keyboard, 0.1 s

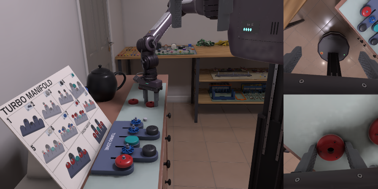R 23 456 1084, 0 100 0, -75 0 66, 53. L 106 39 480, 0 100 0, -56 0 83, 110. Camera 475, -2 35 93, 100 5 0

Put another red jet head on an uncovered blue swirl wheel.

R> r15 s1 x5
